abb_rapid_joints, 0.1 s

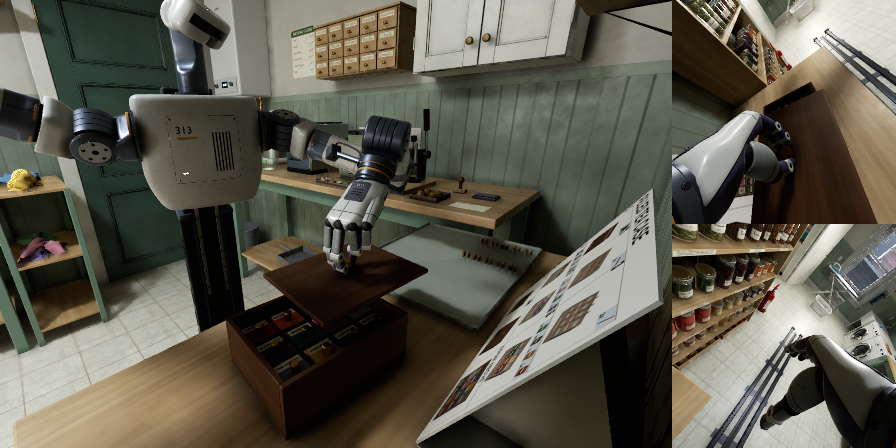R joints 146 65 -117 115 -97 114 -78, 445 -392 355, 0 0 -100, 42 -91 0, 96, tips 15 -12 123, 21 106 124, 4 106 125, -13 107 122, -28 104 102. L joints 63 41 -51 98 83 -77 -18, 563 129 145, 0 0 -100, -41 91 0, 12, tips 15 -33 124, 24 -61 125, 6 -59 125, -10 -43 56, -22 -41 51. Torso joints 661. Base. Camera 970 -127 376, -82 48 -32, 51 86 -1
T_ROB_R: MoveAbsJ [145.9,64.5,-117.3,115.2,-96.6,114.2,-78.5], vmax, fine, tool0;
T_ROB_R: g_MoveTo 96.0;
T_ROB_R: Set_thumb [14.9,-12.0,123.1];
T_ROB_R: Set_index [21.1,105.7,124.2];
T_ROB_R: Set_middle [4.0,106.3,125.3];
T_ROB_R: Set_ring [-12.5,106.7,121.6];
T_ROB_R: Set_little [-28.1,104.4,102.2];
T_ROB_L: MoveAbsJ [62.5,40.6,-51.2,97.8,82.7,-76.6,-18.3], vmax, fine, tool0;
T_ROB_L: g_MoveTo 12.3;
T_ROB_L: Set_thumb [14.9,-32.7,124.3];
T_ROB_L: Set_index [24.2,-60.8,125.4];
T_ROB_L: Set_middle [5.5,-59.3,125.4];
T_ROB_L: Set_ring [-10.1,-42.8,56.0];
T_ROB_L: Set_little [-21.8,-41.5,51.3];
Set_torso [660.9];
Set_base [0.0,0.0,0.0];

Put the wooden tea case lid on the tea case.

T_ROB_R: MoveAbsJ [146.0,64.6,-117.3,115.3,-96.6,114.2,-78.5], vmax, fine, tool0;
T_ROB_L: MoveAbsJ [64.4,32.8,-53.6,91.9,78.9,-75.5,-17.2], vmax, fine, tool0;
T_ROB_L: g_MoveTo 0.3;
T_ROB_L: Set_thumb [16.1,-44.5,120.1];
T_ROB_L: Set_index [22.8,-54.2,123.2];
T_ROB_L: Set_middle [5.8,-54.4,123.2];
T_ROB_L: Set_ring [-10.4,-42.2,56.2];
T_ROB_L: Set_little [-21.4,-41.5,51.2];
Set_base [0.0,-0.1,0.0];
